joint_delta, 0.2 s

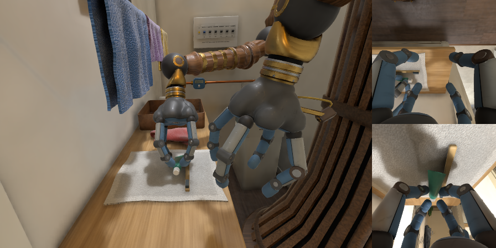R joints -31 15 2 71 28 -74 -113, 574 182 914, -2 51 -86, -73 58 36, 31, tips 0 -28 178, 25 3 177, 0 22 175, -22 0 176. L joints 70 75 -145 123 23 -56 40, 437 315 978, 26 0 -96, -69 70 -19, 99, tips 0 60 179, 60 0 179, 0 -59 179, -59 0 179. Torso joints 668. Base. Camera 534 632 1202, 3 -93 -36, -100 -2 -3

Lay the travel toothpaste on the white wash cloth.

R500503498489496506499496t500504498i496497499m500501500r499500500 Lt500500500i500500500m500500500r500500500 B500500500
